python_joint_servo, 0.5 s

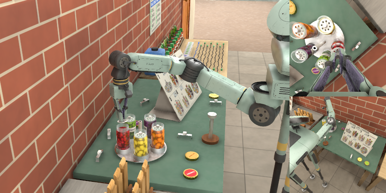R joints 20 111 -84 64 -74 105 -85, 815 144 182, 0 0 -100, 75 66 0, 9. Torso joints 617. Base. Camera 423 1407 848, 21 -89 -40, -98 -22 -1
arm.servo_j([0.354, 1.934, -1.459, 1.108, -1.289, 1.827, -1.482])
arm.gripper.move(0.009)
torso.move(0.617)
base.move(0.000, 0.000, 0.000)

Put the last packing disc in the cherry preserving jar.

arm.servo_j([0.378, 1.896, -1.474, 1.169, -1.305, 1.782, -1.459])
arm.gripper.move(0.000)
